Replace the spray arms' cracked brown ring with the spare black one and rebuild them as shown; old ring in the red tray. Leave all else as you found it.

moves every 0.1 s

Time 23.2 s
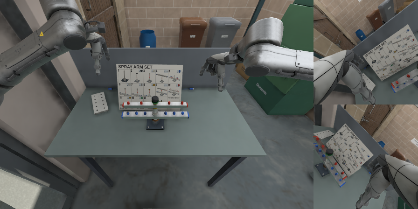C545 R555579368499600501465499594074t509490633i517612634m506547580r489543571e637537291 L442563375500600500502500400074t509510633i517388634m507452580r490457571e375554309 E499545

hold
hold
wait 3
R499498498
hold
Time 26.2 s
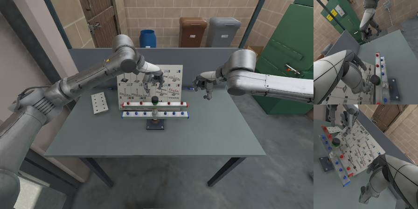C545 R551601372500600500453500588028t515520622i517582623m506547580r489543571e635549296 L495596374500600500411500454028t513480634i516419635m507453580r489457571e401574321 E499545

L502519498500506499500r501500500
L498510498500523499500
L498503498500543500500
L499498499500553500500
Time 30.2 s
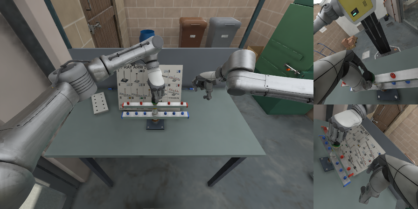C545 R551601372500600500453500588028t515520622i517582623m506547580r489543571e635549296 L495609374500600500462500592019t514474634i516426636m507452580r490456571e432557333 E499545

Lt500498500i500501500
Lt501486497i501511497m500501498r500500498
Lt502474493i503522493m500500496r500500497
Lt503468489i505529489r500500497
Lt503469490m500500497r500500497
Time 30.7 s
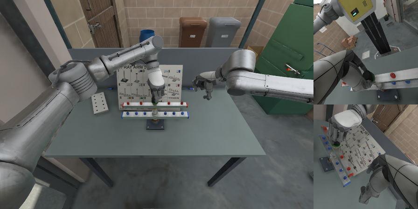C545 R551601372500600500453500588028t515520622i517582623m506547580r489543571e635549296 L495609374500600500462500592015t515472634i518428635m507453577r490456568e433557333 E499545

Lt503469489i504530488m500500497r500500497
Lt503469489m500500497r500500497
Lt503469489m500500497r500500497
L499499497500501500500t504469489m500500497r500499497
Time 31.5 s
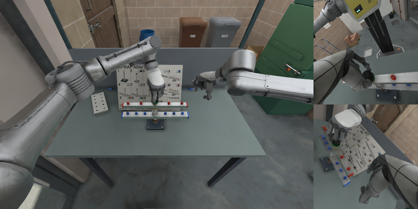C545 R551601372500600500453500588028t515520622i517582623m506547580r489543571e635549295 L494610374500600500451500587011t515470634i528433635m507452570r489455561e429558332 E499545

L501499498500454499500t509468488r500498499e455507492
L503499501501446499500t509469488i501526489
L503499503501444499500t509469489i503526490
L503499503501444499500t509470489
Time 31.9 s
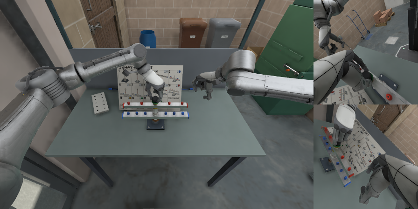C544 R551601372500600500453500588028t515520622i517582623m506547580r489543571e635549297 L495610374498600500406498533013t515470634i520430635m507452568r489453560e408560328 E499545

L501499504501445499500t509470489i501527489
L500499505502446498500t509470489
L500499505502447498500t509470489
L499499505501447499500t510470488
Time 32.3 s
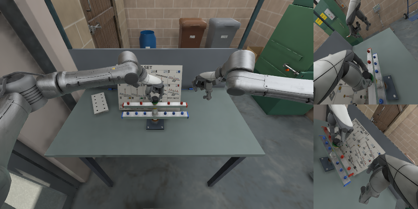C544 R551601373500600500453500588028t515520622i517582623m506547580r489543571e635550297 L496610374499600499410499457013t515470634i519430635m507452568r489453560e395560323 E499545

L498499504501446500500t510469488
L497499504502444500500t510470489
L496499504502444500500t510470488
L495499503501445501500t510470488e538511513
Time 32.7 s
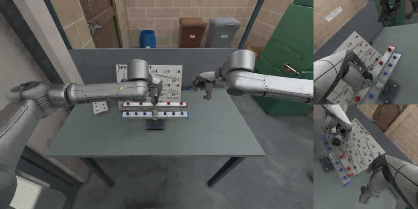C544 R551601372500600500453500588028t515520622i517582623m506547580r489543571e634549297 L496610374500600499467499406013t515470634i519430635m507452568r489453560e401568324 E499545

L494499503501445501500t510470488e544508514
L494499501501444501500t510470489e548502514
L493498500501446502500t508475492i501523492e546483515
L493498499500464502500t503490498i499509498e531474512
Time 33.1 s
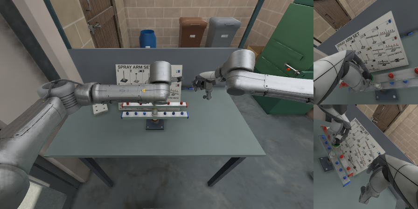C545 R551601372500600500453500588028t515520622i517582623m506547580r489543571e634549296 L496610375501600499544499410013t515470634i519430635m507452568r489453560e419567329 E499545

R498498498 L494498498500485502500t500501500i501500500e513481506
L493498497500496501500i501500500e504488503
L494499497500498501500i500499500e502490502
Lt500499500e502494501
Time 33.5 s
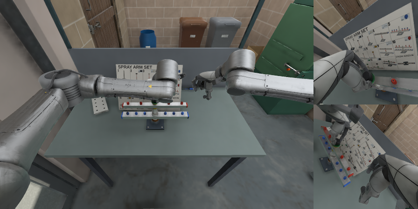C545 R551601372500600500453500588028t515520622i517582623m506547580r489543571e634549296 L495609375500600500556500417019t514475634i520427636m507452568r489453560e422561331 E499545

Lt500499499i500499499
Lt500504499i500494499m500501503r500501503
Lt499507499i498489500m500501507r500502506
Lt499507500m500502508r500503507
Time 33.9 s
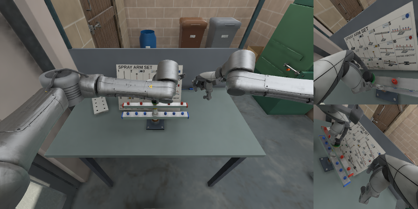C545 R551601372500600500453500588028t515520622i517582623m506547580r489543571e635549296 L495610375500600500557500418026t514478633i519420635m507453571r489455564e423561331 E499545

Lt500503500i498497500m500500507r500502506
L500498499t500500501i499501500m499500505r500501504
L501498499r500500503
Lm500500502
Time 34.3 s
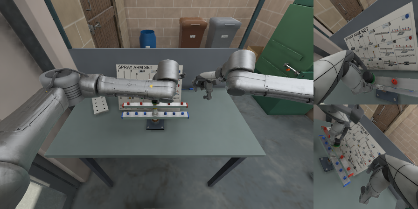C545 R551601372500600500453500588028t515520622i517582623m506547580r489543571e635549296 L495609375499600500557500418030t513481634i517417635m506453579r489457570e423561332 E499545

hold
hold
L499499499500523499500e480478499
L500500499500546499500
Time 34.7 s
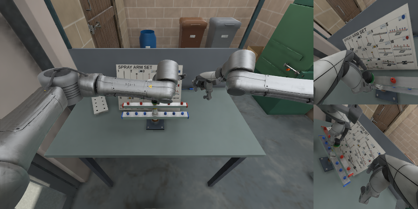C545 R551601372500600500453500588028t515520622i517582623m506547580r489543571e634549296 L496609375500600500546500411029t513481634i517418635m507453580r489456571e420557331 E499545

L498499498500555500500
L498499497500556499500
L499498498500557499500
L499499498500557499500
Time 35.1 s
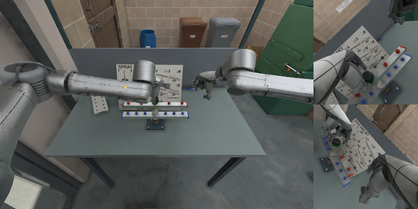C545 R551601372500600500453500588028t515520622i517582623m506547580r489543571e635549296 L496609375498600500467499406029t513481634i517418635m507453580r489456571e402552326 E499545

L499499498500555499500
L499499499499552498500
L499498499499549498500
L499497500500545498500
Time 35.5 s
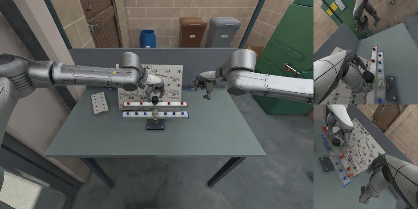C545 R551601372500600500453500588028t515520622i517582623m506547580r489543571e635549296 L496610374498600500411498455029t513481634i517418635m507453580r489456571e396544323 E499545

L500497500500544499500e514513507
L500498499500549499500e525534511
L499499497499555499500
L499499497499557500500
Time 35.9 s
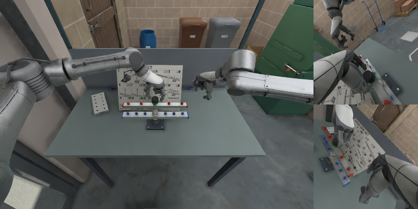C545 R551601372500600500453500588028t515520622i517582623m506547580r489543571e635549296 L496610374500600501403499524029t513481634i517418635m507453580r489456571e405553327 E499545

L500499497499555500500t501497500i500502500
L501498497499547500500t501495500i500505500
L500498497499538501500t501495500e550498510
L498499498499529501500t501495500i500504500
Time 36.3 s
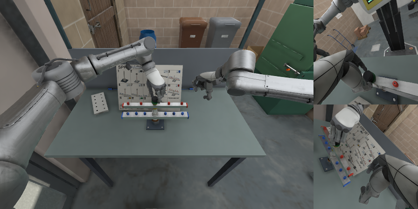C545 R551601372500600500453500588028t515520622i517582623m506547580r489543571e635549296 L496609374501600501440500580023t514477634i517422635m507453580r489456571e424554332 E499545

L498499498500522501500t501495500i500504500
L499499498500513501500t500501500i500504500
L499499498500507501500t500501500i500505500
Li500505500
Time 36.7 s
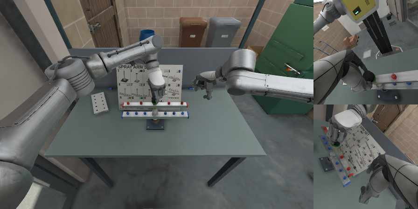C545 R551601372500600500453500588028t515520622i517582623m506547580r489543571e635549296 L495609374500600500459500591021t514476635i517426636m507453580r489456571e432553333 E499545

L499499498500502500500t501496499i500502499
Lt501489498i501507498m500500499r500500499
L499499499500501500500t502483496i502513496m500500496r500500497
L499499499500501500500t501482496i502516496
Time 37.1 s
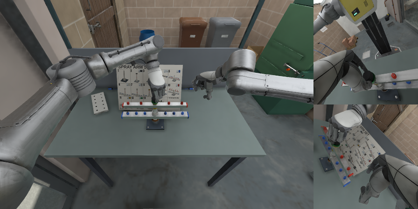C545 R551601372500600500453500588028t515520622i517582623m506547580r489543571e635549296 L495609374500600500461500592017t515474634i517427635m507453578r489456570e433554333 E499545

L499499498500494500500t501483496i502517495m500500497r500500497
L499499498501473500500t501484496m500500497r500500497e472499497
L499499499501454500500t501483496m500500497r500500497
L498498499500445499500t501483496i501515496m500500497r500500497
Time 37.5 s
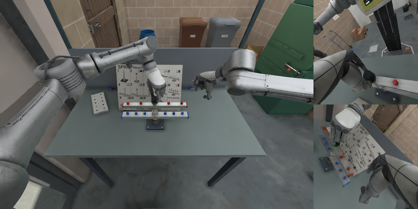C545 R551601372500600500453500588028t515520622i517582623m506547580r489543571e634549296 L496609374499600501432499573017t515474634i517428635m507453574r489456566e421553332 E499545

L498498498500443499500t501483496i502515496m500500497r500499497e443498485
L499499499501443499500t501483496m500500497r500499497
L499499499501446499500t501483496m500500497
L499499498501449498500t501483496m500499497r500499498
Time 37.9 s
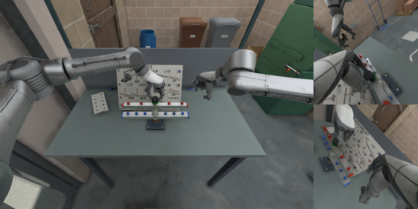C545 R551601372500600500453500588028t515520622i517582623m506547580r489543571e635549296 L496609375498600500400498501017t515474634i517428635m507453570r489455562e401550326 E499545

L499499497501453498500t501483496
Re498501504 L500499497500454499500t501483496m500499499r500499499e488508494
L501499497500452499500t501483496r499499499
L501499497501449499500t501483496
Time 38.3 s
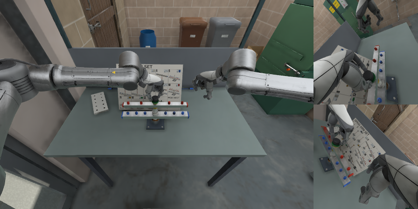C545 R551600372500600500453500588028t515520622i517582623m506547580r489543571e635548296 L496608375499600499423498436017t515474634i517428635m507452568r489454560e395550323 E499545

L501499497502446499500t501483496
L502499498501444500500t501483496
L502499499501443500500t501483496
L502499499501443501500t501483496e550509516
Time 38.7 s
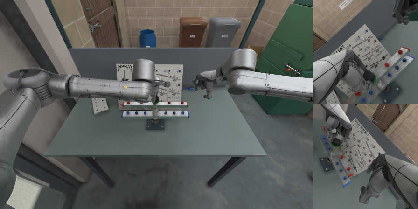C545 R551600372500600500453500588028t515520622i517582623m506547580r489543571e635548296 L495608375500600499492499400018t515474634i517428635m507452568r488454560e406558327 E499545

L502499499501443501500t501483496e555497516
L502499499501451501500t500489498i501509498e547484513
L502498499501472501500t500498500i500501500e529482508
L502498500500490501500t500501500i500499500e514484504
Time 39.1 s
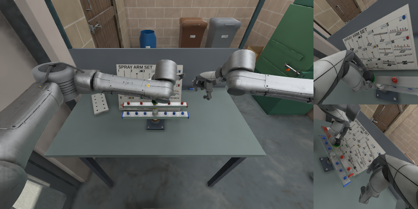C545 R551601372500600500453500588028t515520622i517582623m506547580r489543571e635549296 L495609375500600500554500416019t514475634i516427635m507452568r488454560e422555332 E499545

L501499500e507488502
L500499499500499501500i501500500e504490501
Lt500501500
Lt499504500i500497500
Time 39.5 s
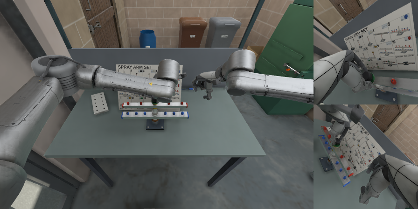C545 R551601372500600500453500588028t515520622i517582623m506547580r489543571e635549296 L496609375499600500556500417021t514476634i517425636m507452568r488454560e423551332 E499545

Lt499506500i500492500m500501505r500502504
Lt499504500m500501506r501503507
Li500496500m500500506r501503507
Li499499500m500500506r500501506
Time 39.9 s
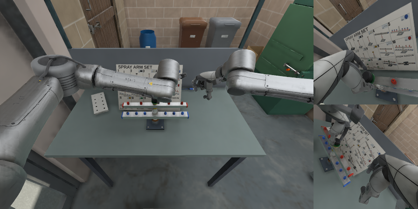C545 R551601372500600500453500588028t515520622i517582623m506547580r489543571e635549296 L495609375499600500556500417029t513481634i517418636m507453574r489457566e423550332 E499545

L498499499m500500506r500500504
Lr500499503
hold
Lr500500501
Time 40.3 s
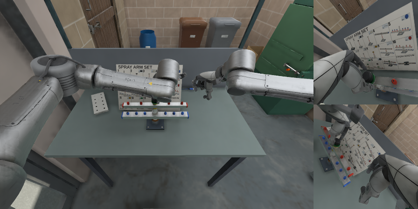C545 R551601372500600500453500588028t515520622i517582623m506547580r489543571e635549296 L495609375499600500556500417030t513481634i516418636m507453580r489456571e423550332 E499545

hold
L499500499500501499500
L499500499500518499500
L499499499500540500500
L499499498500553500500e456491489
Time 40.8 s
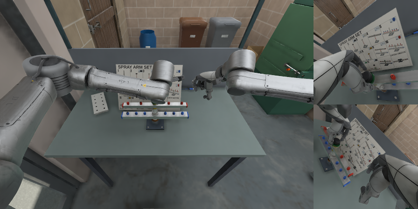C545 R551601372500600500453500588028t515520622i517582623m506547580r489543571e634549296 L495609375499600499532500405030t513481634i516418636m507453580r489457571e416550331 E499545

L499498498500557499500
L499498497500557499500
L499499498500556499500e465490485
L500499498500554498500
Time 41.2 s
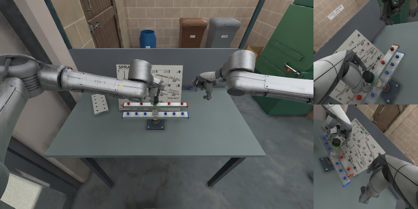C545 R551602372500600500453500588028t515520622i517582623m506547580r489543571e635549296 L496610374498600499452498412030t513481634i516418636m507453580r489457571e400546325 E499545

L500498498500550498500e491472494
L499498499500546499500
L499497500500542499500
L499496500500539498500e509504505
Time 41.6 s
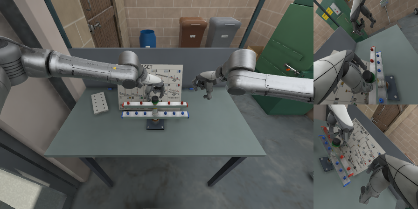C545 R551601372500600500453500588028t515520622i517582623m506547580r489543571e635548296 L495609374498600501408498462030t513481634i516418636m507453580r489457571e398534324 E499545

L500498499499542499500e511535508
L499499498499548500500
L499499497499553500500
L500499497499555500500
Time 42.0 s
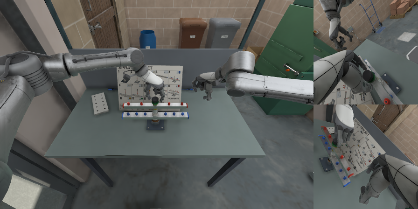C545 R551602372500600500453500588028t515520622i517582623m506547580r489543571e635549296 L495610374499600501404499528030t513481634i516418636m507453580r489457571e407548328 E499545

L501498497499552500500t500496500i500504500
L500498497499545500500t501494500i500506500
L499499498499536501500i500506500e547502508
L498499498500528501500t501495500i500506500
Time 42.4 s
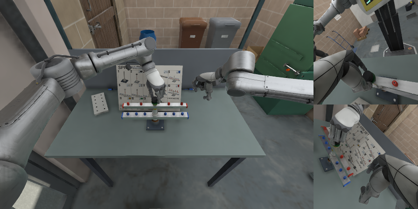C545 R551602372500600500453500588028t515520622i517582623m506547580r489543571e635549296 L495610374501600500442501581022t514476635i516423636m507453580r489457571e425552333 E499545

L498498498500520501500t501495500i500506500
L499498499500511502500t500500499i500506500
L499499499500505502500t500497499i500503499
L499499498500503501500t501490498i502509498m500500499r500500498
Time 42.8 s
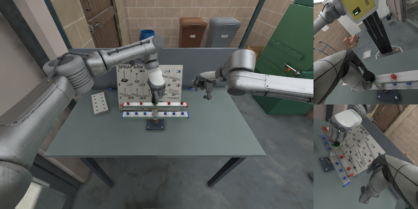C545 R551601372500600500453500588028t515520622i517582623m506547580r489543571e635549296 L495609374500600500459500591019t514475634i516427636m507453580r489457571e432551333 E499545

Lt501484497i502515496m500500496r500500497
L499499499501501500500t501484497i502515496r500500497
L499499498501501500500t501484496i502515496m500500497r500500497
L499499498500501500500t501484496i502516495m500500497r500500497
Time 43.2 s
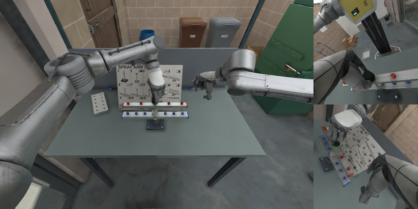C545 R551601372500600500453500588028t515520622i517582623m506547580r489543571e635549296 L495609374500600500461500592016t515473634i516428635m507452576r489457568e433551333 E499545

L499499499500491500500t501483496m500500497r500500497
L499499499500468500500t501483496m500500497r500499497e469498497
L499499499501450500500t501483496m500500497r500499497
L499499499500444499500t501482495i502517495m500500497r500499497
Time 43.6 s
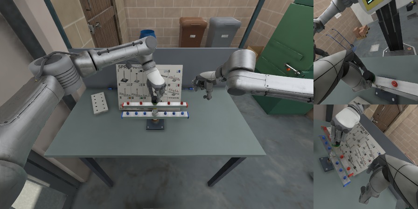C545 R551601372500600500453500588028t515520622i517582623m506547580r489543571e635549296 L495609374499600501429499570016t515473634i516428635m507452572r489456564e420550332 E499545

L499499499500443499500t501482495i503517495m500500497r500499497e446489486
L499499500501444499500t501482495m500499497
L500499499501448499500t501483495r500499499e466471486
L499499499501455498500t501483496r500499499e479467489
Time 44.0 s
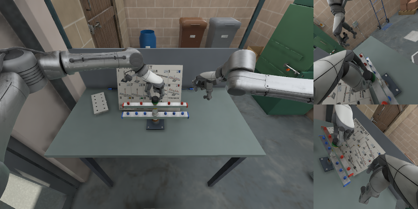C545 R551601372500600500453500588028t515520622i517582623m506547580r489543571e635549296 L496609374498600500400498497017t515473634i517428635m507451568r489455561e402541326 E499545

L499499499501461498500t501482495
L499499499501462499500t501482495e494483495
L500499498500461500500t501482495
L500499498501459500500t501482495
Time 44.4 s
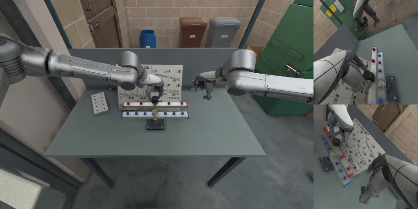C545 R551601372500600500453500588028t515520622i517582623m506547580r489543571e635549296 L495609374499600499418498443017t515473634i517428635m507451568r489454560e398534323 E499545

L500499499501455499500t502482496
L500499499501449499500t502482496e516519509
L500499499501445500500t502482495
L500499500501443501500t502482495
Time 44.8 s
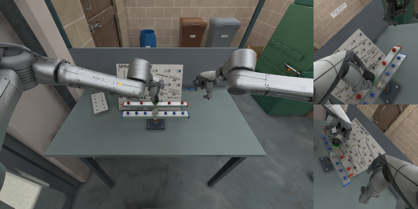C545 R551600372500600500453500588028t515520622i517582623m506547580r489543571e635548296 L496608375501600499476499403017t515473634i517428635m507451568r489454560e404541327 E499545

L500499500500443501500t502482495e549506517
L500498499500443501500t502482495
L500499499501455502500t501491498i501508498
L500499499501476502500t500499500i500499500
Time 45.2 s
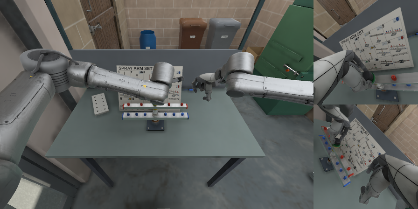C545 R551603372500600500453500588028t515520622i517582623m506547580r489543571e635550296 L495611375501600500550499413017t515474634i517429635m507451568r489454560e421547332 E499545

L500498499500492502500t500501500
hold
Li500499500
L499499499500499500500t500501500
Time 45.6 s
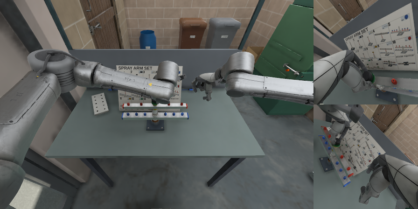C545 R551603372500600500453500588028t515520622i517582623m506547580r489543571e635550296 L495611375500600500556500417020t514475634i517426635m507451568r489454560e423547333 E499545

Lt499504500i500495500m500500501r500500501
Lt499507500i500493500m500501506r500502505
Lt499505500m500502508r500501506
Lt500502500i500496500m499501508r500501506
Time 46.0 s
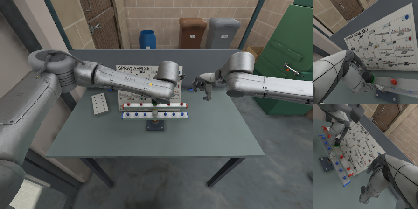C545 R551603372500600500453500588028t515520622i517582623m506547580r489543571e635550296 L495611375500600500557500418029t513481634i517420635m507453574r489455564e424547333 E499545

Lm499500506r500501506
L499499499500501500500t500499500
L499499499500503500500m500500502r500501503
L499499499500518500500
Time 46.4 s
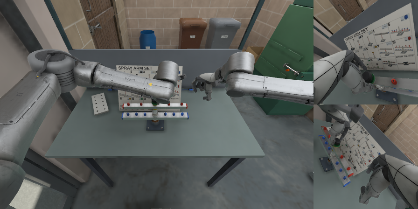C545 R551603372500600500453500588028t515520622i517582623m506547580r489543571e635550296 L495611375500600500555500417029t513481634i517418635m507453579r489457570e423547333 E499545

L499500498500539500500
L499500498500552500500e457493489
L498499498500556499500
L499498498500556499500
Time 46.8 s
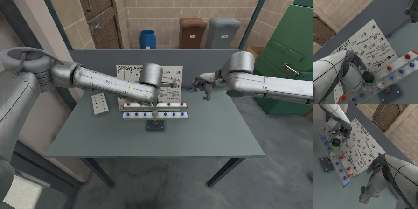C545 R551603372500600500453500588028t515520622i517582623m506547580r489543571e635550296 L496611375499600500492499400029t513481634i517418635m507453580r489457571e408544328 E499545

L499498498500556499500e467489486
L500498498500553499500
L500498498499549498500e492474494
L499499498499545498500e505466498
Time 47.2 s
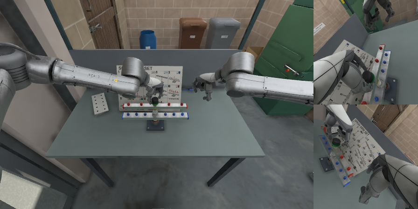C545 R551603372500600500453500588028t515520622i517582623m506547580r489543571e635550296 L496612374498600499425498434029t513481634i517418635m507453580r489457571e398537324 E499545

L499497500500539498500
L499496501501535499500e510497504
L500497499500534500500e504531506
L500499498499541500500e509553509
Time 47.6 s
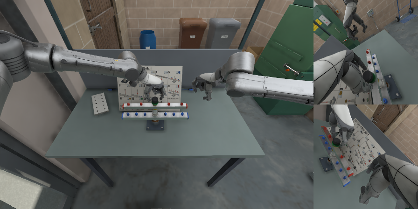C545 R551603372500600500453500588028t515520622i517582623m506547580r489543571e635550296 L496611375499600501402499482029t513481634i517418635m507453580r489457571e400535325 E499545

L498499498499549500500
L499499497499554499500
L500498498499555500500t500499500
L500499498499549501500t501495500i500504500
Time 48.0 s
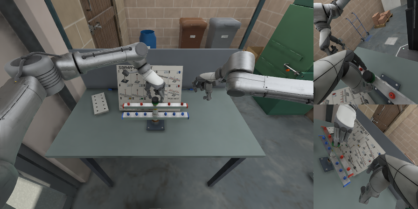C545 R551602372500600500453500588028t515520622i517582623m506547580r489543571e635549296 L496610374501600501416500554029t513480634i517418635m507453580r489457571e414550330 E499545

L500499498500541501500e551504510
L498499498500532501500t501495500i500504500
L497499498500525501500t501496500i500504500
L497499499500516502500t500496500i499504500
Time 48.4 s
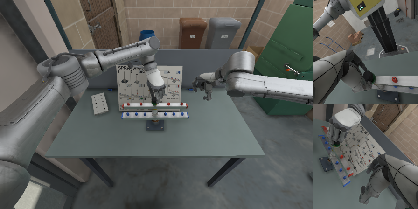C545 R551603372500600500453500588028t515520622i517582623m506547580r489543571e635549296 L495610374502600500452501588021t514475634i517423635m507453580r489457571e429551333 E499545

L498499499501509502500t500501500i499504500
Li500505500
L499499498500502501500i500505500
Li500505500
